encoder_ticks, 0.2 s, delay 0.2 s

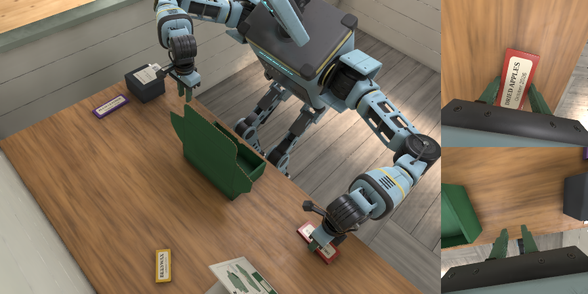R joints 145 31 -95 99 107 -93 65, 518 -126 125, 0 0 -100, 4 -100 0, 28. L joints 138 72 -103 85 94 -88 -82, 523 525 16, 0 0 -100, -100 8 0, 56. Torso joints 257. Base. Camera 1018 525 939, -44 -40 -81, -73 67 7
3701,2400,970,3170,3267,992,2787,28,3617,2871,871,3015,3114,1045,1110,56,257,0,0,2048

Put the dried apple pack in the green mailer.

3701,2400,970,3170,3267,992,2787,28,3648,2868,899,3008,3119,986,1109,46,257,0,0,2048
